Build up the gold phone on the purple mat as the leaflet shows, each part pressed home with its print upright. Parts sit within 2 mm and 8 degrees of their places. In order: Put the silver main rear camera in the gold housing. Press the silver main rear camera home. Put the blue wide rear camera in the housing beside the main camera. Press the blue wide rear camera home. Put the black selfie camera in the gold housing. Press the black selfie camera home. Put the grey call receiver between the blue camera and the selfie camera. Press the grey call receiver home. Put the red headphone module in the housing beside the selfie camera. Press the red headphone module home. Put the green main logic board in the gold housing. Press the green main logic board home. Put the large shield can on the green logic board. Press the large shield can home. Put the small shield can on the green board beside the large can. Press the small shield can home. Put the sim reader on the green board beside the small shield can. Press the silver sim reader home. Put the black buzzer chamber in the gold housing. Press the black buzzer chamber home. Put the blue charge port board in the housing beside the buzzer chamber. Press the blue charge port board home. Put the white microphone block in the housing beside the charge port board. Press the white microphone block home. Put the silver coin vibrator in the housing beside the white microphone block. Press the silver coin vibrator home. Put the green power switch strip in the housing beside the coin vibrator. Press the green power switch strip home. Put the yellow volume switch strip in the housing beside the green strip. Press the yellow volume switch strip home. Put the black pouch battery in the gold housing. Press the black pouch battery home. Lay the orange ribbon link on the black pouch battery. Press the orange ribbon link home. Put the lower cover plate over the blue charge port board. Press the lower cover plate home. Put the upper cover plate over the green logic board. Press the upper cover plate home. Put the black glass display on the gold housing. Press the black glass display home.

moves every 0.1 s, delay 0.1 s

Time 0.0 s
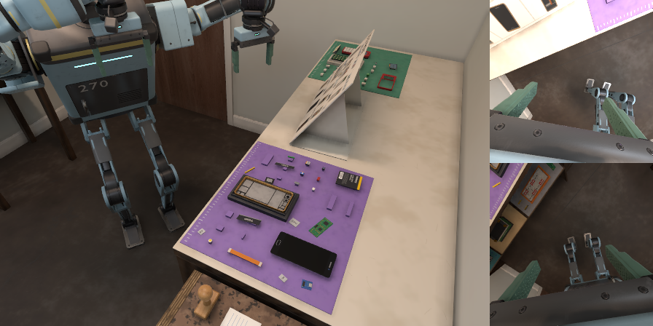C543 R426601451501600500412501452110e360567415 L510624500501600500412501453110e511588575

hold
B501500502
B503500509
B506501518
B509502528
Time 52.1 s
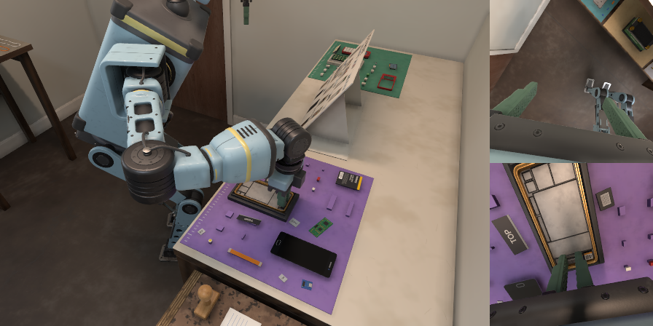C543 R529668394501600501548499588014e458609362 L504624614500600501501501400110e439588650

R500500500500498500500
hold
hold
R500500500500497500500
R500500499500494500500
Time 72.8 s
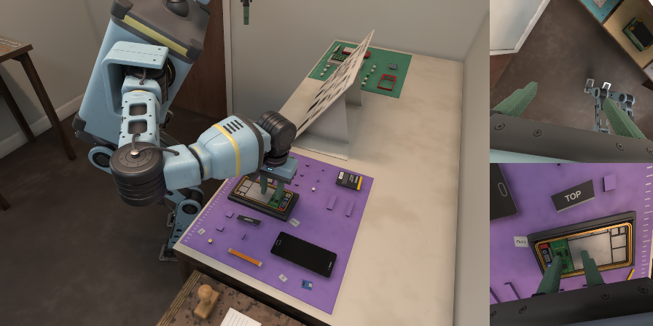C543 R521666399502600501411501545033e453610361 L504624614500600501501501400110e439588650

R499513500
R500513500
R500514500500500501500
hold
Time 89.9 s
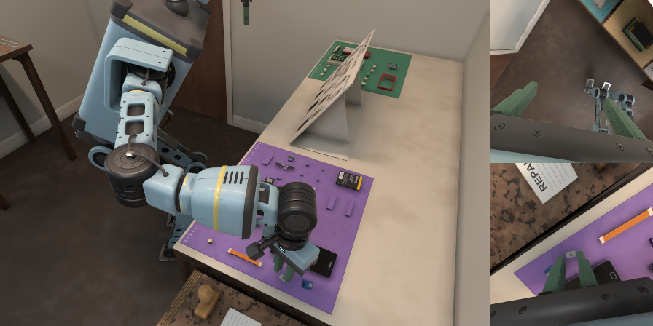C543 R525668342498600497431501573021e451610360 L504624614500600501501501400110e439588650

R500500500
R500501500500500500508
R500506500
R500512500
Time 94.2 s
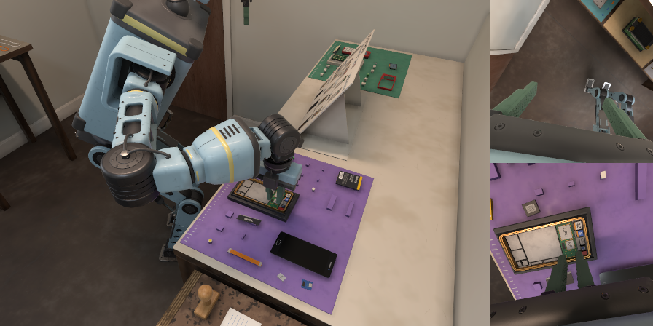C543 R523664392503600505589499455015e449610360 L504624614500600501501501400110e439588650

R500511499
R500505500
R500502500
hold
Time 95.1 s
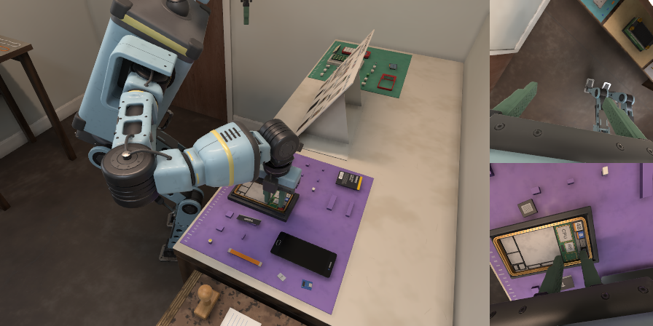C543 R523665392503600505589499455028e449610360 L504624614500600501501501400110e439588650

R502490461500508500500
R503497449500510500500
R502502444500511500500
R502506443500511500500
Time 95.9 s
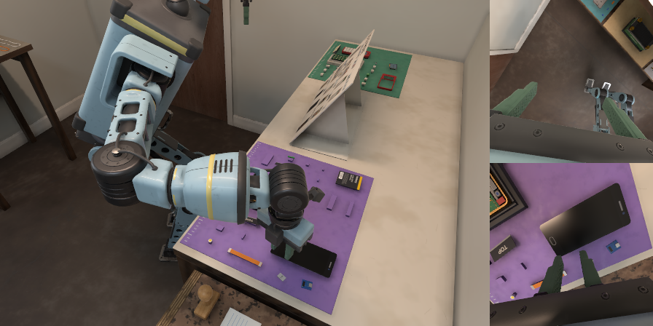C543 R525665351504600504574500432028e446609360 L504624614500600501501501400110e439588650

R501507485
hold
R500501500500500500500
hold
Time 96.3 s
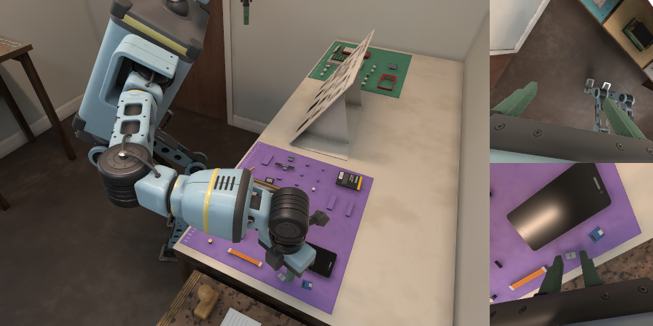C543 R526668343505600503570499429028e448610360 L504624614500600501501501400110e439588650

hold
R498502499496502504500
R496505498493503507500
R497507499495502505500
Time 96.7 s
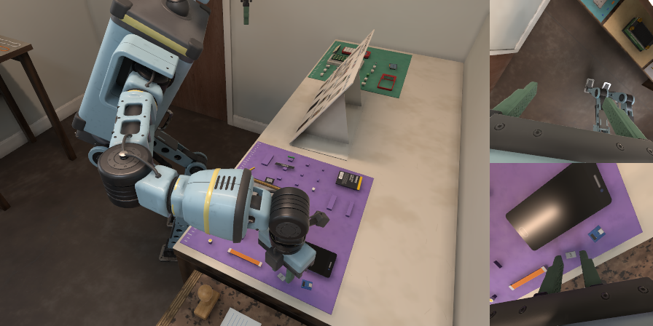C543 R525669342503600501569499428028e448610360 L504624614500600501501501400110e439588650

R498509499498501502500
R499508499
R500506500
hold
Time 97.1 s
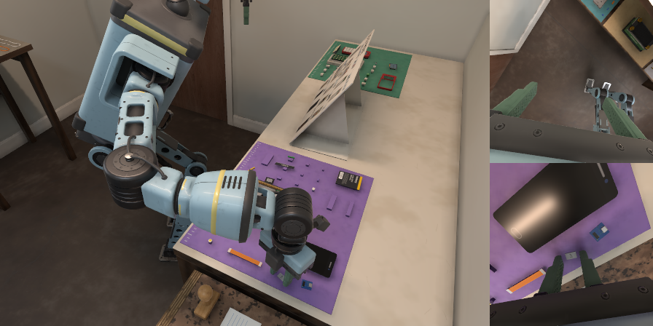C543 R524672342498600497568499426028e450611360 L504624614500600501501501400110e439588650

R500501500
hold
hold
R500502500
R500503500
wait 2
R500503500500500501487
hold
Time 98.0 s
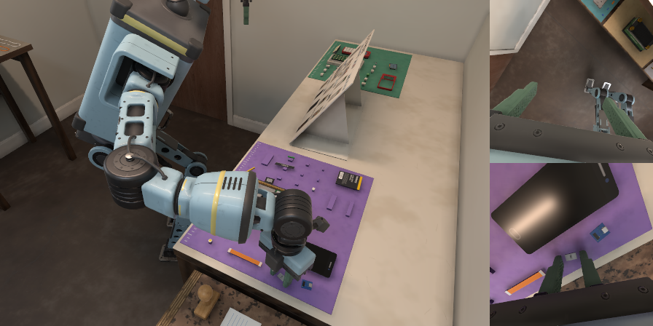C543 R524673342498600497568499426028e450611360 L504624614500600501501501400110e439588650

hold
hold
R501500500
R501494500
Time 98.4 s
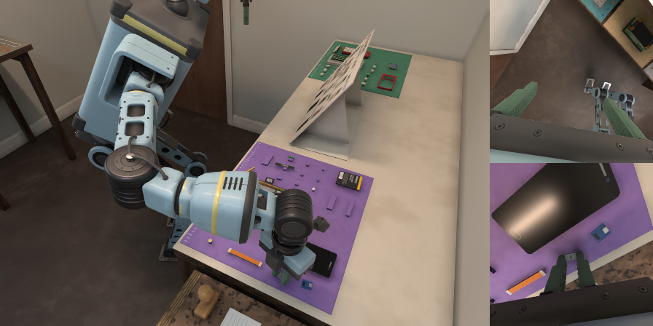C543 R524673342497600497568500426018e450612360 L504624614500600501501501400110e439588650

R500485500
R499477500
R500476502500497499500
R501480505501490500500
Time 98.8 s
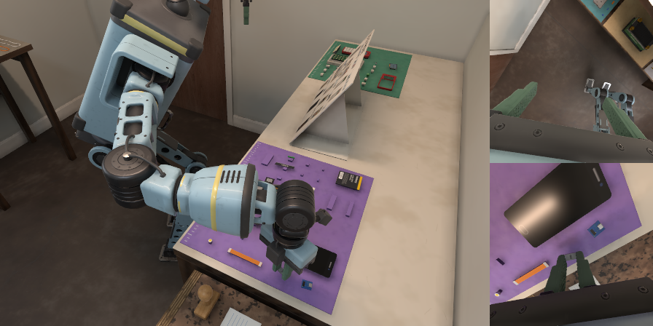C543 R524666342498600497568499427018e450611360 L504624614500600501501501400110e439588650

R501485509501481501500
R501491514501472501500
R501494518502464501500
R501498522503459501500
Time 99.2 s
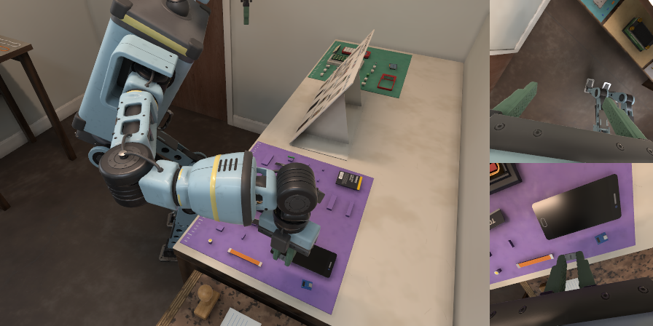C543 R525660347498600497589500454018e449610360 L504624614500600501501501400110e439588650

R500500523503457501500
R500500523502456501500
R500500523502456500500
R499500524502456500500
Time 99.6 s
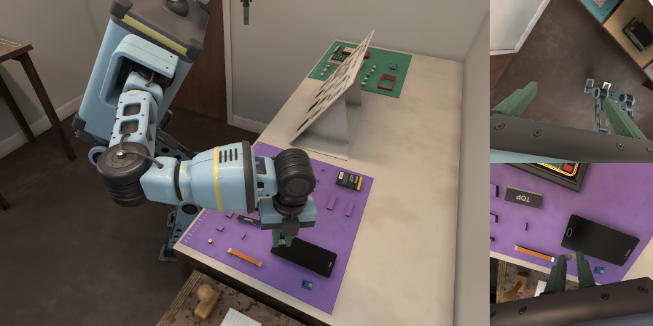C543 R525660357498600499598502518018e448609360 L504624614500600501501501400110e439588650

R499500523502455500500
R499500522502455500500
R499500522502456500500
R499500522502456499500
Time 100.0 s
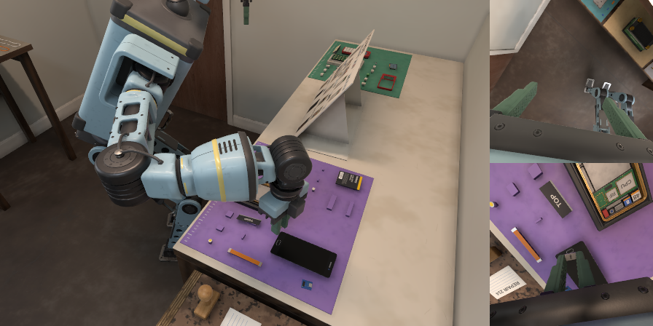C543 R524660367499600500565501576018e447609360 L504624614500600501501501400110e439588650

R499501522502456499500
R498500521501456499500
R498500521501456499500
R499500521502456499500
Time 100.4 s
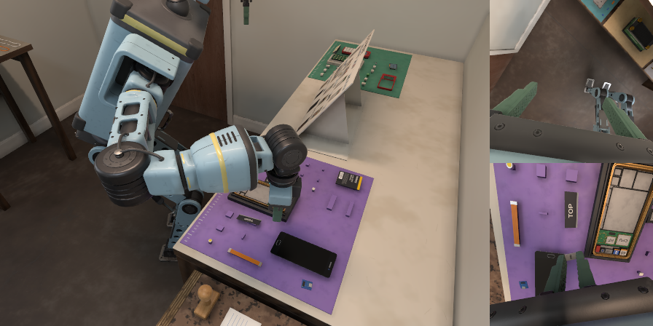C543 R523660377501600501503499600018e447609360 L504624614500600501501501400110e439588650

R500500521502455499500
R500500520501455498500
R500501519501458498500
R500500518501462498500
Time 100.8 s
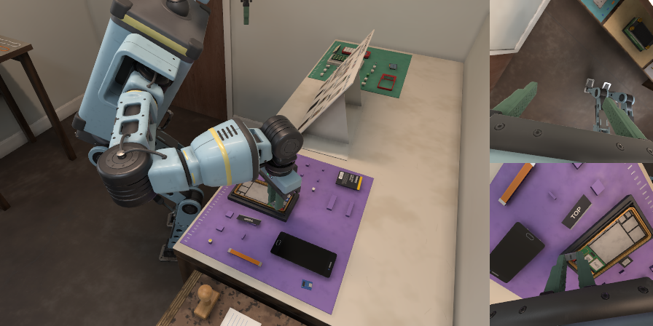C543 R523660386502600503439499579018e448610360 L504624614500600501501501400110e439588650

R500502515501469498500e504499500
R501507510500477499500e502498500 Le500499499
R501513506500486499500
R500517503
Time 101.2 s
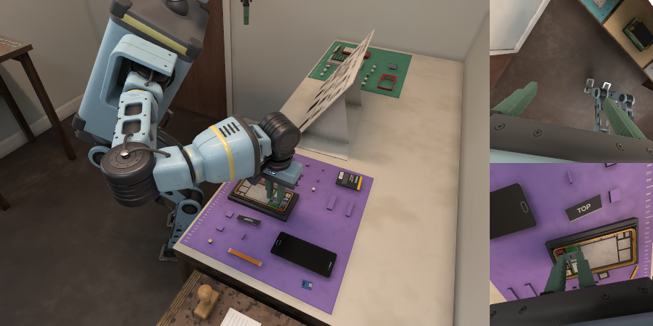C543 R523662392503600504412501547018e450610360 L504624614500600501501501400110e439587650

R499516500500499500500
R500511500
R500506500
hold
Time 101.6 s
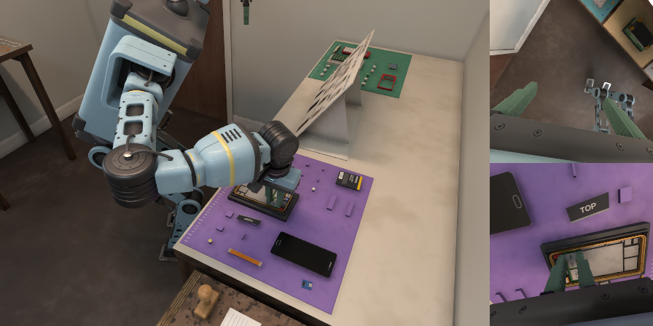C543 R523668393503600504411501545018e450610360 L504624614500600501501501400110e439588650

hold
hold
R500500500500500500505
hold
hold
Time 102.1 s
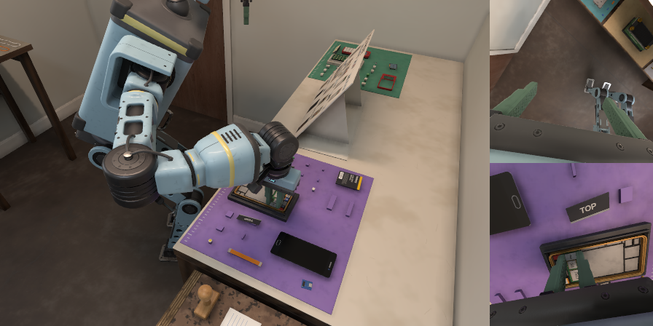C543 R523668392503600504411501545023e450610360 L504624614500600501501501400110e439588650

hold
R500499500
R500496500
R497495502499500501500
R490498505497500502500
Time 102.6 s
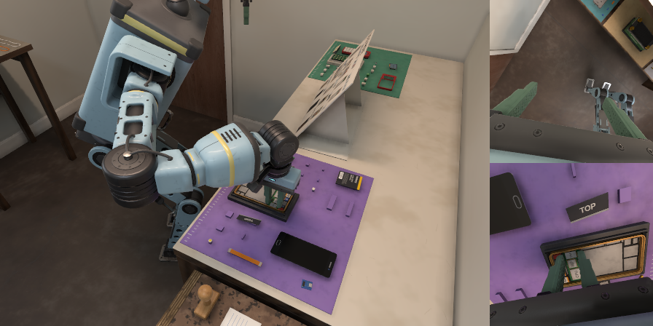C543 R523667393503600504411501545023e450610360 L504624614500600501501501400110e439588650

R489502506497500501500
R494507503498500501500
R498510501
R500512500
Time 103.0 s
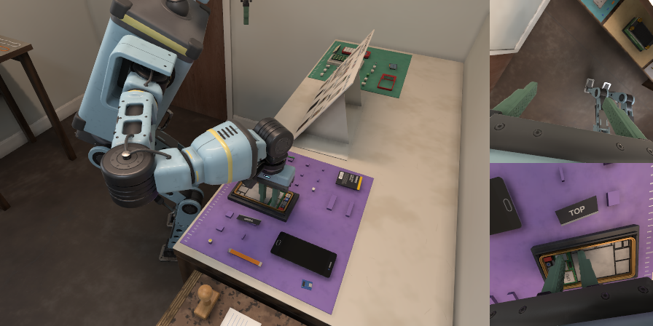C543 R520668394501600501411501545022e449610360 L504624614500600501501501400110e439588650

R500513500
R500513500
hold
hold
R500500500
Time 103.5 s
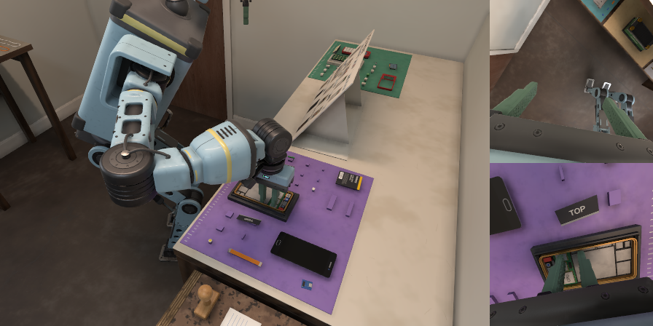C543 R520668394503600500411503545022e449610360 L504624614500600501501501400110e439588650

R500489502
R501483511501498501500
R502485523500497500500
R504494539500495500500
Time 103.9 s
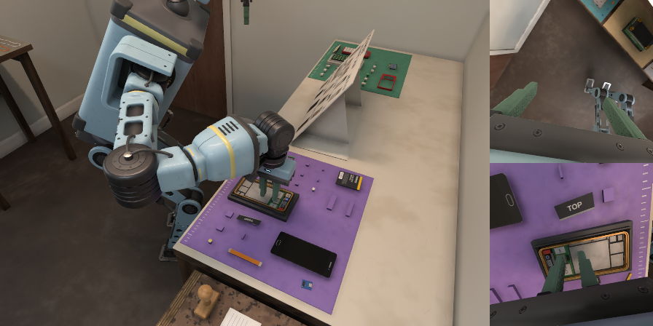C543 R520664398501600501410501543023e450610360 L504624614500600501501501400110e439588650

R505501549500493500500
R504507544500494500500
R502510530500496500500
R500507515
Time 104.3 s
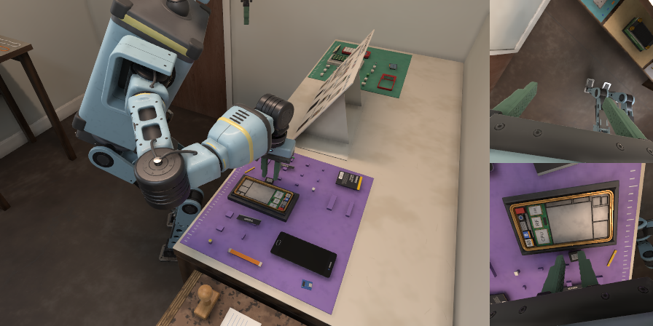C543 R521665416501600500407501535023e462616363 L505624614500600501501501400110e439587650

hold
hold
hold
R501500500
R501501500500500500513
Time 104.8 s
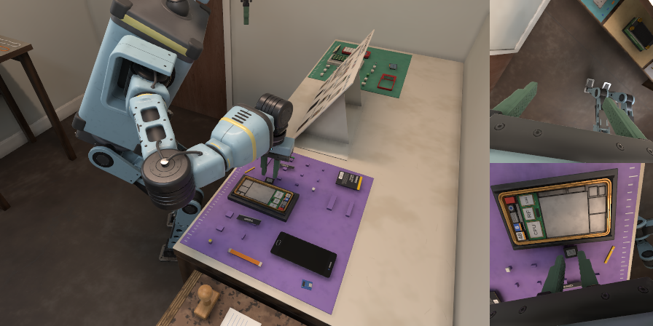C543 R521666418501600501406501535023e465617364 L504624614500600501501501400110e439588650

R500505500
R499510500
R500513500
R500513500
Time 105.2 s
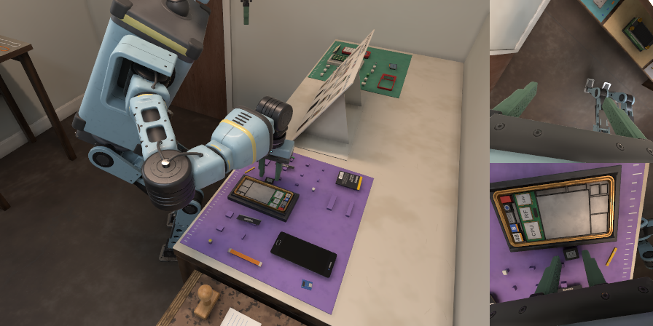C543 R521669418501600501406501535036e465618365 L504624614500600501501501400110e439588650

R500509500
R500506500
hold
hold
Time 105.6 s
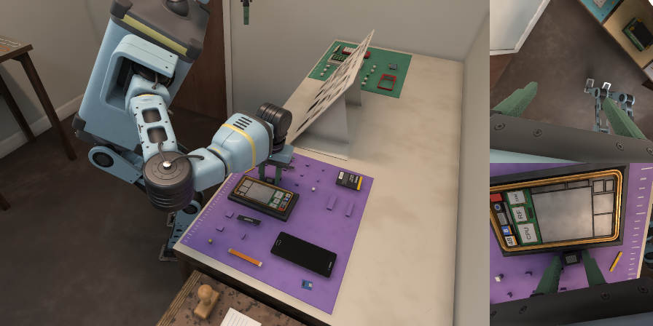C543 R522673418501600501406501535036e465619365 L504624614500600501501501400110e439588650

hold
R500500500500500500487
hold
hold
hold
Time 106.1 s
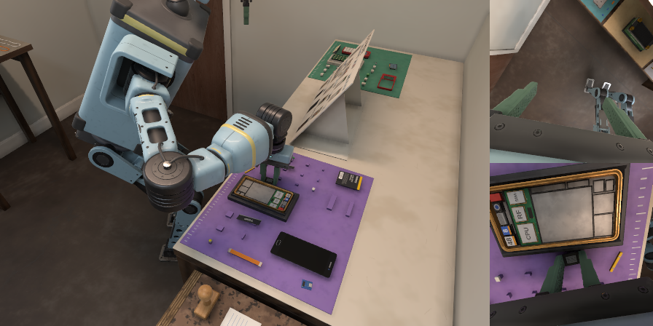C543 R522673418501600501406501535026e465619365 L504624614500600501501501400110e439588650

R500497500
R500491500
R500484500
R500478500
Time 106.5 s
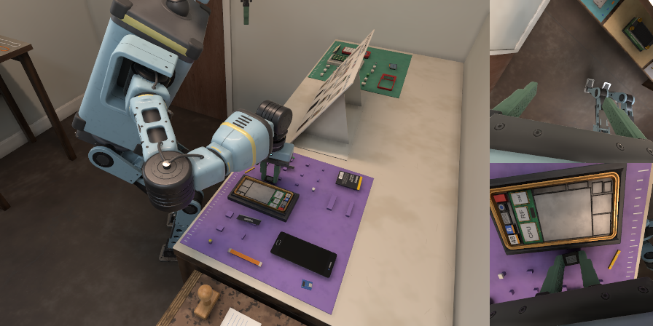C543 R522670418501600501406501535025e465619365 L504624614500600501501501400110e439588650

R499479500500496500500e501490499
R496488499500490501500e498492498
R493495497500482501500
R489498496500472500500
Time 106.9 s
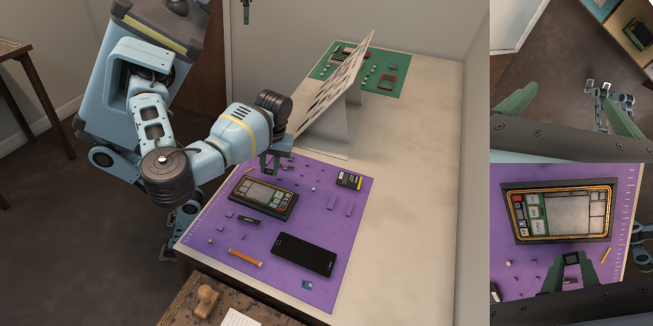C543 R520663418501600501403500524025e465616364 L504624614500600501501501400110e439588650

R486500496500464500500
R484500495500459500500
R483500494500456500500
R483500493500456501500
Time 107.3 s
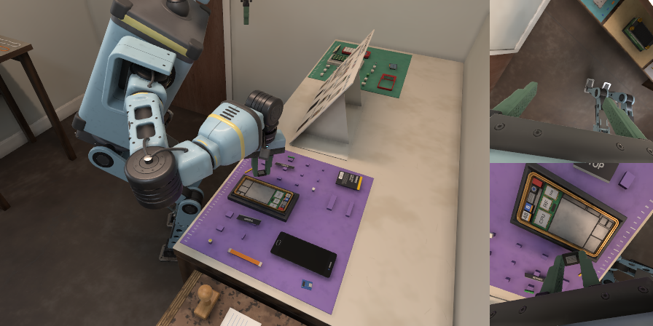C543 R514663416501600500405501469025e459614362 L504624614500600501501501400110e439588650

R484500494500458501500
R486500494500461500500
R489502495500468500500
R492504496500477500500
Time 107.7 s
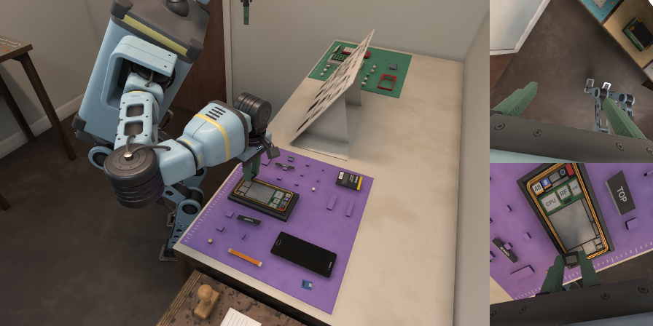C543 R507663413501600501440501420025e451611360 L504624614500600501501501400110e439588650

R495506498500486500500
R498507499
R499507500
R500507500
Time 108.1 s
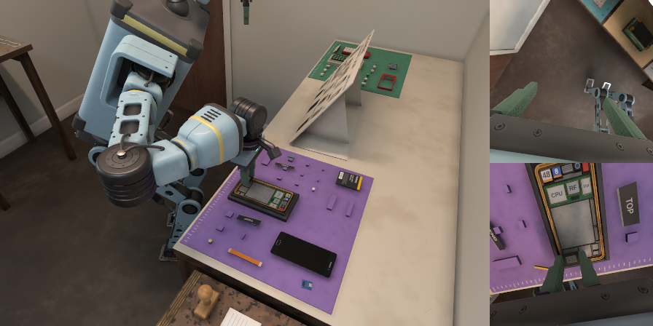C543 R506665412501600501455501411025e447609360 L504624614500600501501501400110e439588650

R500505500
hold
hold
R500500500500500500505
hold
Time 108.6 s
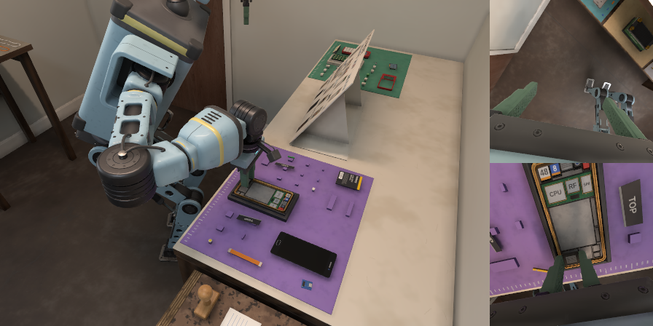C543 R506667412501600501455501411025e447610360 L504624614500600501501501400110e439588650

hold
hold
hold
R500499500
R500498499
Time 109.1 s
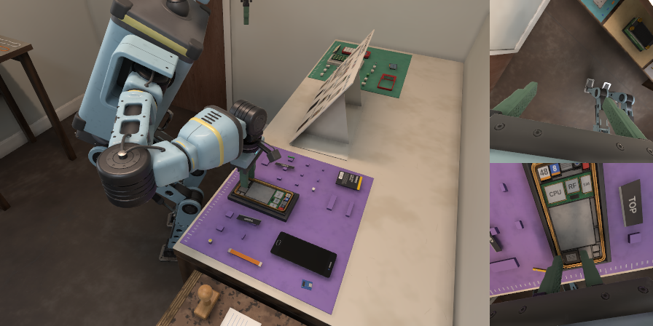C543 R505667412501600501455501411030e447610360 L504624614500600501501501400110e439588650

R498498496
R496499492
R495500490
R495501490
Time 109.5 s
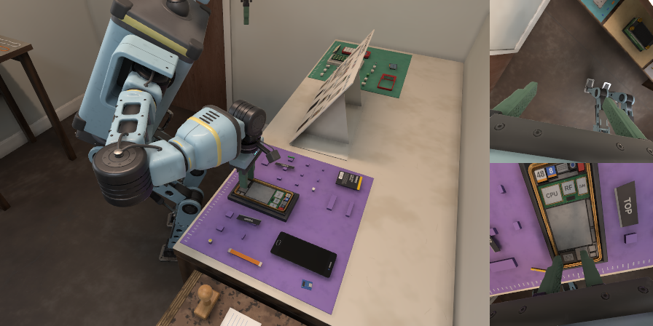C543 R505666411501600501455501411030e445608360 L504624614500600501501501400110e439588650

R497505494
R499508498
R500510499
R500511499
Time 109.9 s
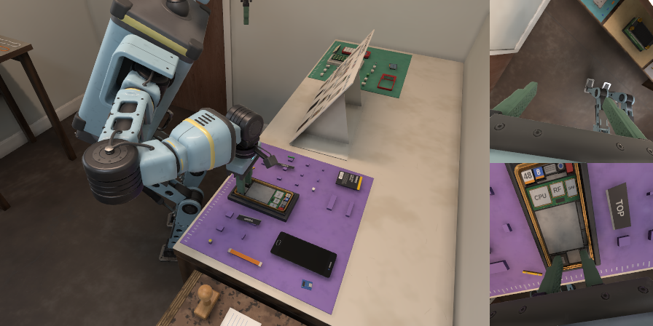C543 R503668408502600501455501411030e442607360 L504624614500600501501501400110e439588650

R500512499
hold
hold
R499501499
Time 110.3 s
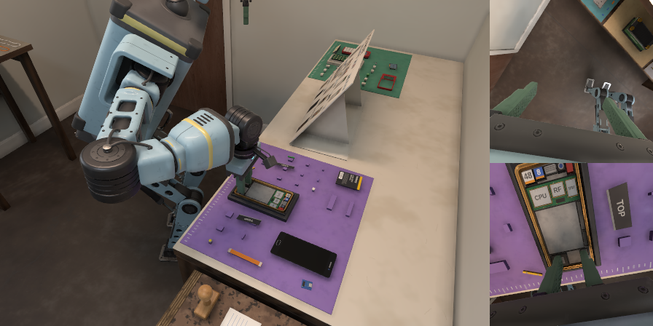C543 R503668408502600502455503411030e441606360 L504624614500600501501501400110e439588650

R500490499
R503485498499500501500
R505487498
R505493499
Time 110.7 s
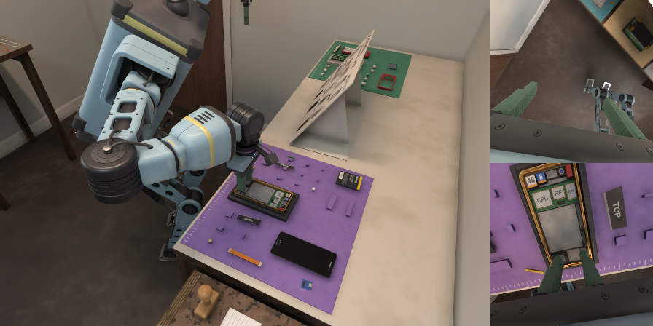C543 R504665407501600501455502411030e442606360 L504624614500600501501501400110e439588650

hold
hold
hold
R496506501
